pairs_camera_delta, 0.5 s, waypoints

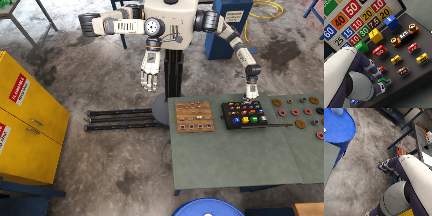R -28 -130 817, 4 50 86, -21 85 -48, 96, tips 15 -12 123, 21 106 124, 4 106 125, -13 107 122, -28 104 102. L 576 -46 1229, 4 56 83, -2 -83 56, 0, tips 16 -40 124, 18 -57 126, 7 -45 63, -10 -42 56, -22 -42 51. Base. Camera 2019, -4 -50 -86

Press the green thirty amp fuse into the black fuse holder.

R: position x=+0 y=-1 z=+0 | L: position x=+2 y=-2 z=-5 rotation rx=-0.1 ry=+0.0 rz=+0.1 grip=+12 thumb thumb_x=+0 thumb_y=+12 thumb_z=+0 index index_x=-3 index_y=-9 index_z=-1 middle middle_x=-1 middle_y=+1 middle_z=+9 ring ring_x=+0 ring_y=+0 ring_z=+6 little little_x=+0 little_y=+2 little_z=+5 | base forward=+0 left=+0 turn_left=+0.0
